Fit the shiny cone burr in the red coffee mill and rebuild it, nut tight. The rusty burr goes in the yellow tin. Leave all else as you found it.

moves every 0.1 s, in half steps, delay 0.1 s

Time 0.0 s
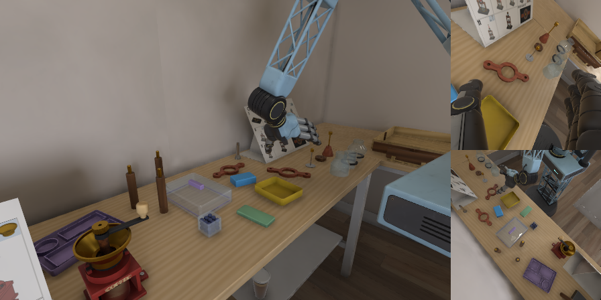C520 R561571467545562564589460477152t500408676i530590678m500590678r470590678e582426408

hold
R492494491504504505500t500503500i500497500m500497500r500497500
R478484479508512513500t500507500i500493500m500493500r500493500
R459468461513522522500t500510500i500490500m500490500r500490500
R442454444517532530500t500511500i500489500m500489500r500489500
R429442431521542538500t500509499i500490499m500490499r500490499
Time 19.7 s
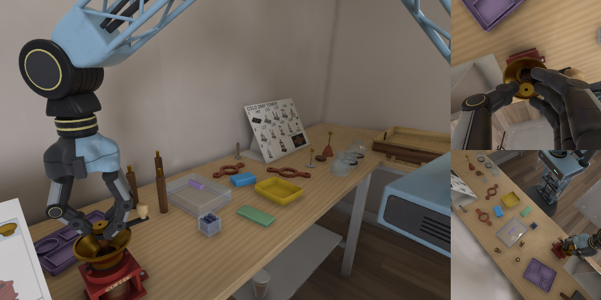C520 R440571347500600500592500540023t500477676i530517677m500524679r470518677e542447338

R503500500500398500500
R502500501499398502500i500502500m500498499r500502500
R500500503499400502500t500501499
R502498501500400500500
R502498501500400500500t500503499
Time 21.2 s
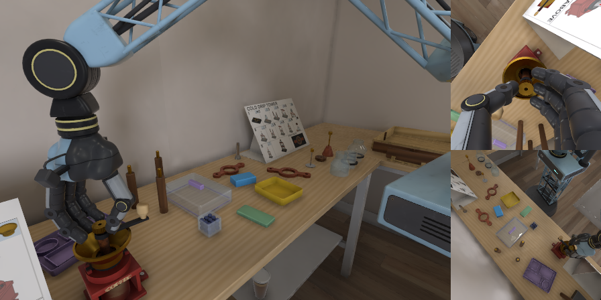C520 R440571347500600500400500497024t500476676i530519677m500523678r470520677e540448368

R499500504501400498500
R500500503500400500500t500504499m500497499r500500501
R500500500498400499500t500505499i500499500m500495499r500499500
R503500500498400499500t500506499i500498500r500498500
R503502500500402500500t500504499
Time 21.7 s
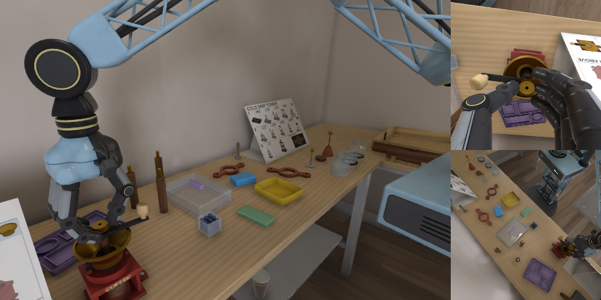C520 R440571347500600500439500421023t500477675i530520677m500524678r470521678e539451378

R502500501500404500500t500503499i500499500e496520542
R501500498500406500500t500501500m500495499
R502502501500406500500i500501500r500501500
R502500501500404500500t500499500m500496499
R502502501500404500500i500502501
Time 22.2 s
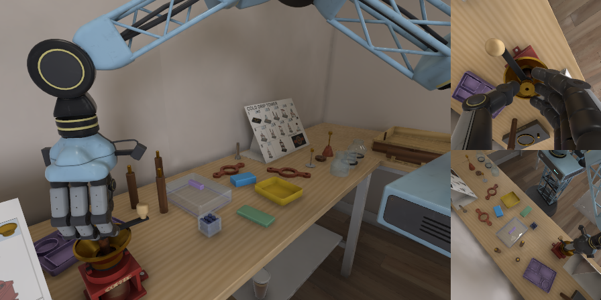C520 R440571347500600500519500402024t500477676i530518677m500524679r470520678e538455387

R502502501500404500500
R502500501500404500500r500501500
R502500501500404500500
R500500500500406500500m500497499
R500500500500408500500e493530532
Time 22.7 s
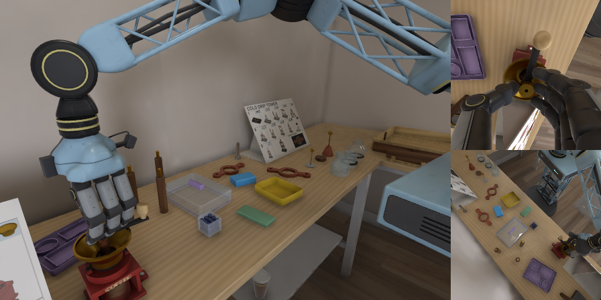C520 R440571347500600500587500450024t500476676i530520678m500524679r470521678e537461395

R500500500500408500500
R501500498500408500500e492548547
R502500497500408500500t500503499
R500502500498424499500e493540532
R501500498500458500500t500505499i500499500r500499500
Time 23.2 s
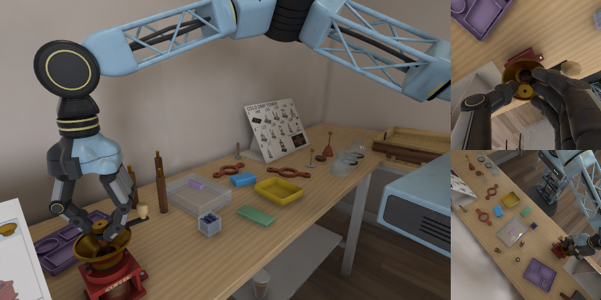C520 R440571347500600500596500529024t500475676i530520678m500522678r470521678e536470405

R503500500500488500500m500497500
R504500498i500499499
Rt500504499
R500500500500500500500m500498499
hold
hold
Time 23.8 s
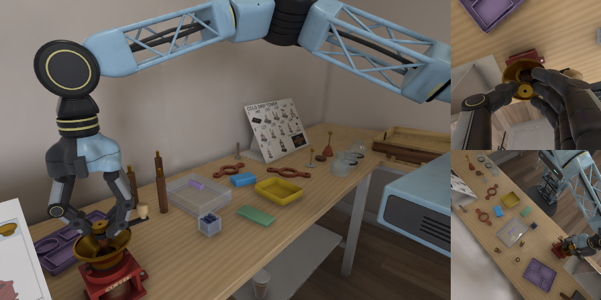C520 R440571347499600500592501540023t500475676i530519677m500522679r470520678e535473407

Rt500503499
Rt500502499m500499499
R504500498500504500500t500501500m500499500
R504500498500506500500t500499500m500501500
R504500498500508500500i500501500r500501500
R503500500500518500500t500499500i500502500m500501500r500502500
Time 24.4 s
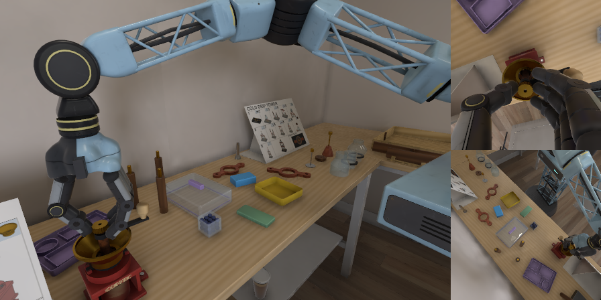C520 R440571347499600500593501537025t500474676i530519677m500523678r470520678e535472407

R503500500500550500500t500499500m500502500
R502500501500578500500t500496500i500505500m500504500r500505500
R500498500500592500500t500493499i500508500m500506500r500507500
R500498500500592500500e503478477
R500498500500592500500t500497500i500505501
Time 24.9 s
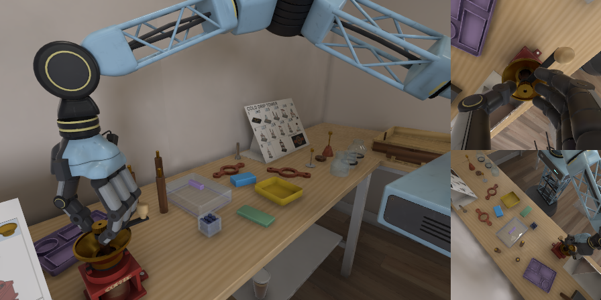C520 R440571347500600500598500482034t500470676i530525677m500527678r470526678e536468403

R500500500500594500500i500503501
R500498500500594500500
R500496500500594500500t500501500r500501500
R500498503500594500500
R500498500500594500500e503480472
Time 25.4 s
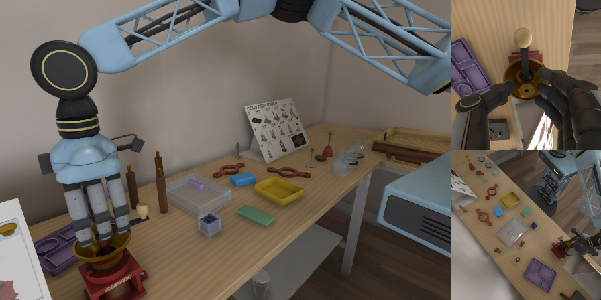C520 R440571347500600500560500420038t500468676i530529678m500529678r470529678e537461396

R501500498500596500500
R500498500500596500500
R500498500500594500500
R500498500500594500500
R500500500500596500500
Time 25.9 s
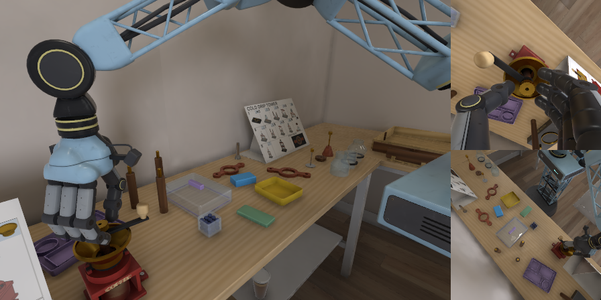C520 R440571347500600500471500404038t500468676i530529678m500529678r470529678e538456388

R501498498500598500500
R501498498500598500500
R502498501500598500500e503486470
R500500500500600500500
R500498500500600500500
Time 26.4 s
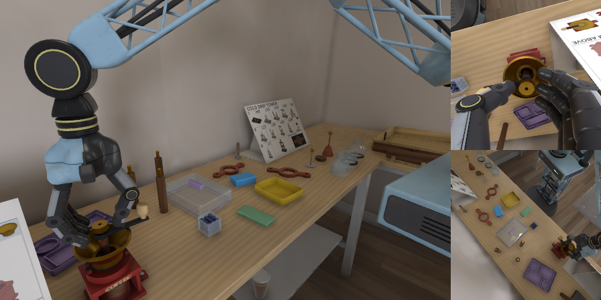C520 R440571347500600500408500461038t500468676i530529678m500529678r470529678e539451378

R501498498500598500500
R500498500500598500500
R499500502500598500500
R500498500500600500500
R503498500500600500500
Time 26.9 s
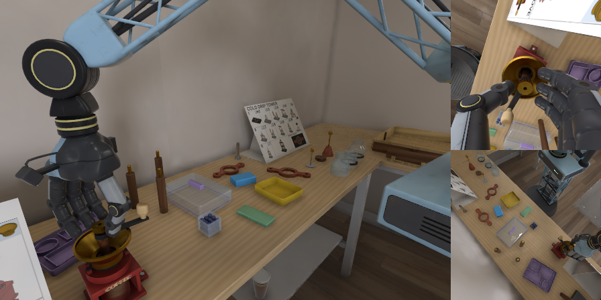C520 R440571347501600499411501546038t500468676i530529678m500529678r470529678e540448369

R503500500500598500500
R500500500500598500500
R500500500502598501500
R500498500502600501500
R501498498500598500500e503496467
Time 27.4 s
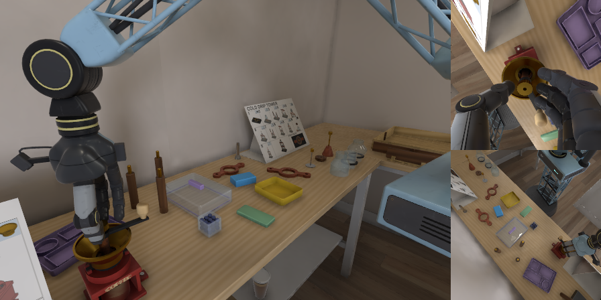C520 R440571347500600500480500598038t500468676i530529678m500529678r470529678e541446359

R500498500500598500500
R500500500500598500500
R501500498500600500500
R500500500500600500500
R502500501500598500500
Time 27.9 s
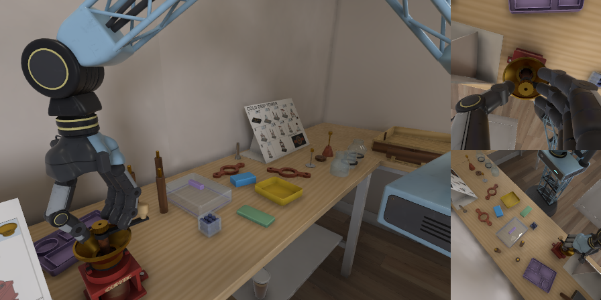C520 R440571347500600499556501583038t500468676i530529678m500529678r470529678e542446349

R500498500500598500500
R501498498500594500500
R500498500500564500500
hold
R500500503501504498500
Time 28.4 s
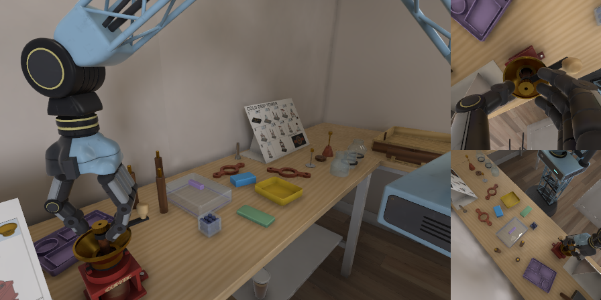C520 R440571347499600500599501516038t500468676i530529678m500529678r470529678e542446340

hold
hold
Rt500502500i500498500m500498500r500499500
R500500500t500505500i500495500m500495500r500496501
Rt500505500r500496500
Rt500505500i500495500m500495500r500495500
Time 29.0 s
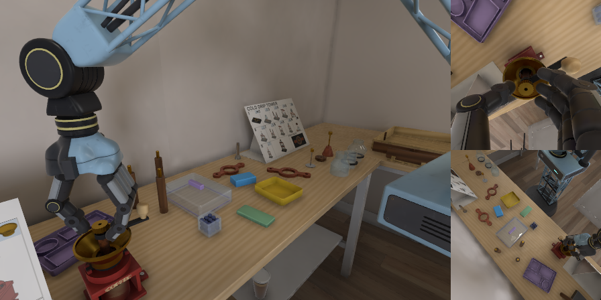C520 R440571347500600500599500516035t500469676i530528678m500528678r470528678e542447339

Rt500502500i500499500m500499500r500499500
Rt500504498i500498499m500497499r500497499
Rt500510497i500495499m500494499r500495499
R500500500500494500500t500515495i500492498m500492498r500492498
R500500500500460500500m500492497r500493498
R502498501500424500500i500495498m500491497
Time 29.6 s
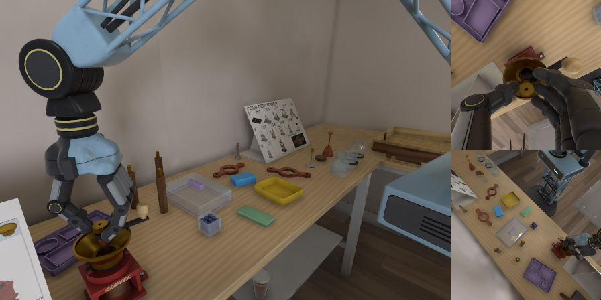C520 R440571347500600500598500518023t500477675i530520677m500523678r470521677e542447339

R503498502499404502500t500509497i500497499
R503498502499400502500t500507498i500499500m500491498r500500501
R503498502500400500500t500506498i500501501m500492498r500501501
R503498502500398500500t500505498i500502501m500493498
R503500502500398500500t500504499i500502501m500495499r500502501
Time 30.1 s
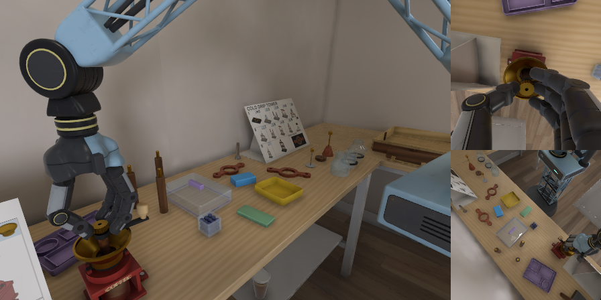C520 R440571347500600500558500582022t500478675i530515676m500523678r470517676e541446348

R502500504500398500500t500503499i500503501
R500500503500400500500t500503500m500496499r500502501e497504548
R500500503500400500500t500502499r500502500
R500500503500400500500i500502500
R500500503500400500500t500503499m500497499
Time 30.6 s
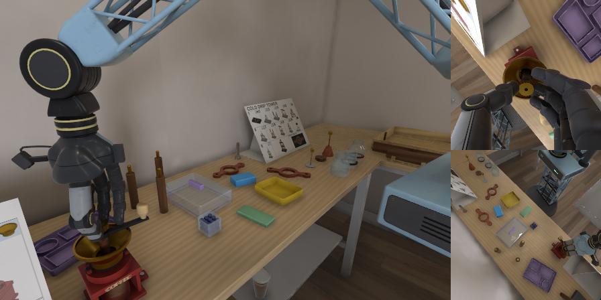C520 R440571347500600500473500596023t500476676i530518677m500523678r470519677e541446359

R500500503500400500500t500504499i500501500
R500500503500400500500t500506499i500499500m500495499r500499500
R500500503500398500500t500509497i500497499r500497499
R500500503500398500500m500494498
R499500504500400500500t500508498i500498500r500499500
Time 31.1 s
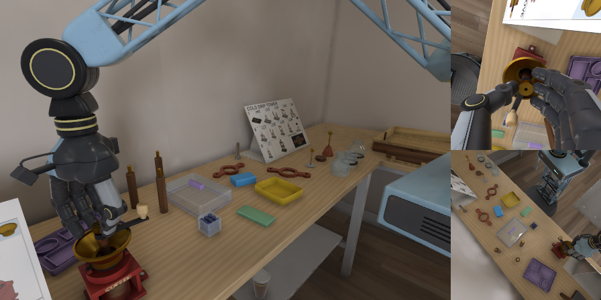C520 R440571347500600500408500539023t500476675i530519677m500523678r470520677e540448368

R499500504500400500500t500506498m500495498
R499500504500400500500t500505499i500501501m500495499
R499500502500400500500m500496499r500501500e493518545
R499500502500400500500t500503499i500502500
R499502504500402500500t500502499m500497499r500502500
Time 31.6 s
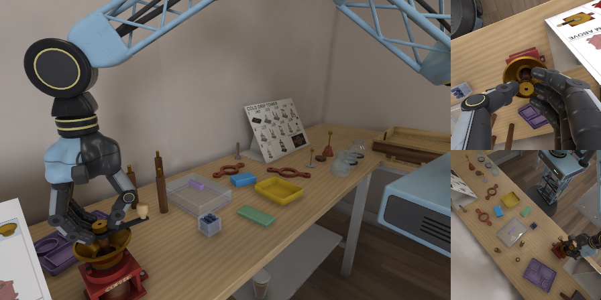C520 R440571347500600500411500453023t500477675i530518677m500523678r470519677e539451378

R499502502500404500500i500502500
R500500500500404500500m500496499
R502500501500404500500t500504499i500499500m500495499r500500501
R502500501500404500500t500506499m500494499r500498500
R500502500500404500500t500507498i500498500m500493498
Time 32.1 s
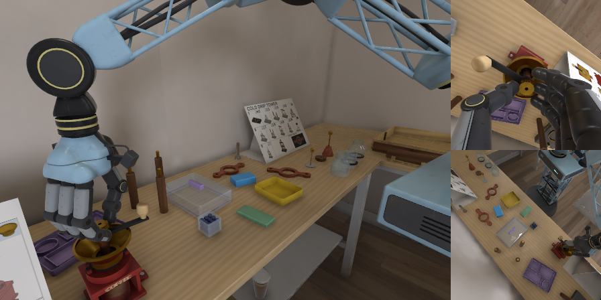C520 R440571347500600500478500403024t500477675i530519677m500524678r470521677e539455387

R500502500500404500500
R502502501500404500500t500504499m500494499e493528535
R502502501500404500500t500502500i500501500m500495499r500501500
R502500501500406500500t500501500m500496499
R502502501500408500500i500502501r500502501
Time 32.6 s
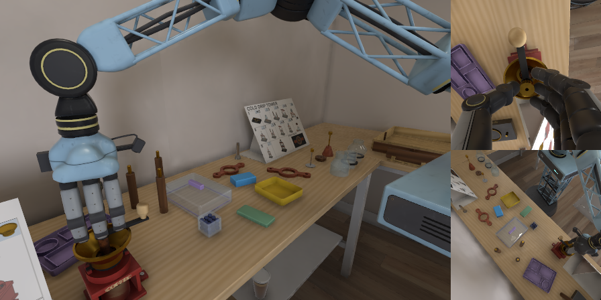C520 R440571347500600500559500419023t500477675i530518677m500524679r470519677e537461396

R502502501501408498500t500501500e494528528
R502502501500408500500
R503502500500408500500t500501500i500501500r500501500
R503502500500408500500m500497499
R501500498500408500500e495532524
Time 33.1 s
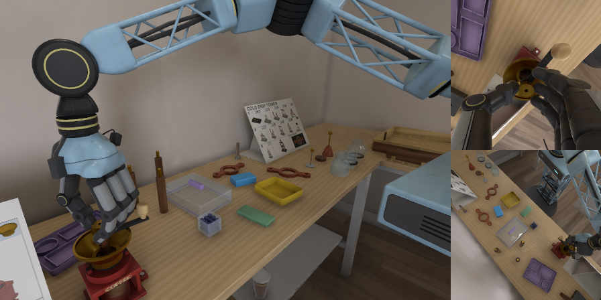C520 R440571347500600500599500488024t500476676i530520678m500523678r470521678e536468403

R501502498500420500500t500501499
R501502498500452500500
R502500497500482500500
Rt500504499
Rt500506498i500498499m500497499r500498499
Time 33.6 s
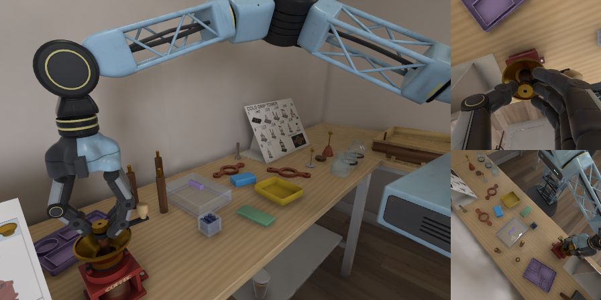C520 R440571347500600500591500541024t500475676i530520678m500522678r470521678e535473407

Rt500505499i500499500m500498500r500499500
R503500500500504500500t500501500m500499500
R503500500500506500500t500499500i500501500m500501500r500501500
R503498500500508500500t500498500i500502500r500502500
R501500498500520500500i500503500m500502500r500503500
R501500498500550500500t500498500m500502500
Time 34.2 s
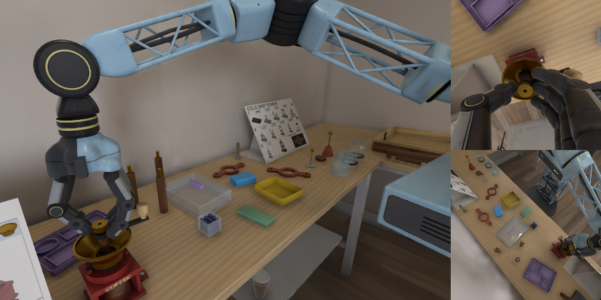C520 R440571347500600500592500540025t500474676i530520678m500523678r470521678e535473407

R501500498500580500500t500496500i500505500m500504500r500505500
R500498500500594500500t500495500i500507500m500505500r500506500e507454460
R500498500500596500500
R500496500500594500500t500498500m500503500
R502498501500594500500i500502500
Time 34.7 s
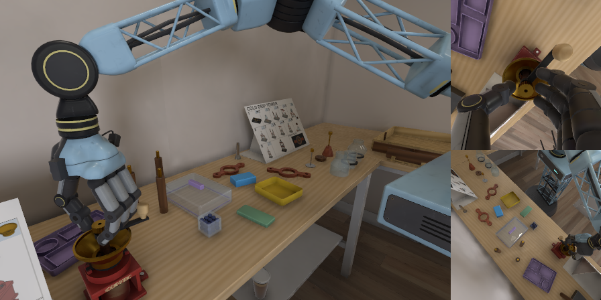C520 R440571347500600500597500475035t500469676i530527678m500528678r470528678e537465400

R500498500500596500500
R501498498500596500500
R500498500500596500500
R500498500500594500500
R500498500500594500500
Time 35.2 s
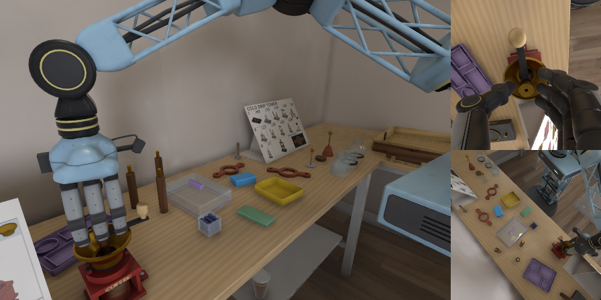C520 R440571347500600500545500411037t500469676i530529678m500529678r470529678e538458391

R500498500500594500500
R502498501500596500500
R501500498500596500500
R500500500500596500500
R500498500500598500500
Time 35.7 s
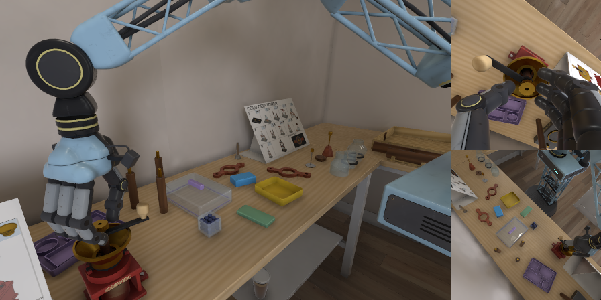C520 R440571347500600500463500407037t500469676i530529678m500529678r470529678e539452382

R500498500500600500500
R501498498500600500500
R502500501500598500500e503490470
R502500501500598500500
R500498500500600500500
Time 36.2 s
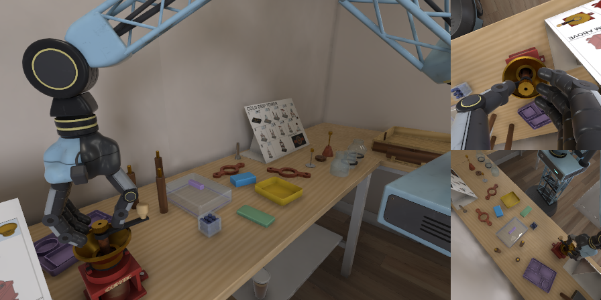C520 R440571347500600500408500462037t500469676i530529678m500529678r470529678e540449372

R500498500500600500500
R501498498500598500500
R502500501500598500500
R500498500500600500500
R500498500500600500500
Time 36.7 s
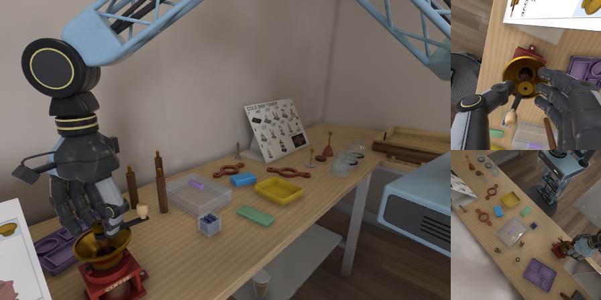C520 R440571347500600500416501554037t500469676i530529678m500529678r470529678e541447363

R500498500500600500500
R501500498500598500500
R500500500500598500500
R500500500500598500500
R500498500500600500500
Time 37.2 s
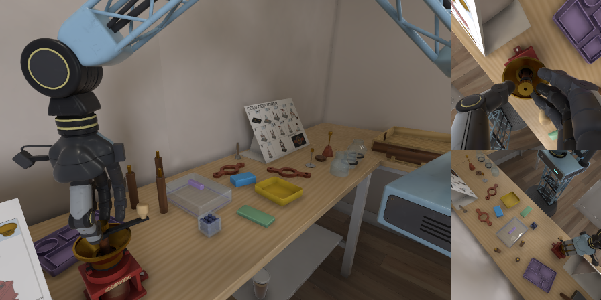C520 R440571347500600499481501598037t500469676i530529678m500529678r470529678e541446353

R501498498500600500500
R501500498501600498500
R500500500501598498500
R500500500500598500500
R500498500502600501500
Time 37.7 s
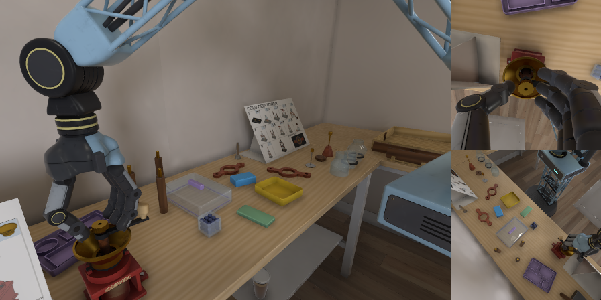C520 R440571347500600499571500571037t500469676i530529678m500529678r470529678e542447343

R502498501502594501500
R501500498500560500500
hold
hold
R500500500
